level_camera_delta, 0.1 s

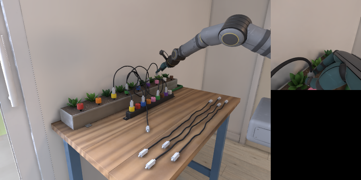R 144 203 1036, -65 71 28, 39 0 92, 2, tips 16 29 104, 13 49 106, 6 38 53. Base. Camera 354, 0 30 95, 100 1 0

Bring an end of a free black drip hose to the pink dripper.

R500516501500500500498t500512496i501491497m500500500 B500500500
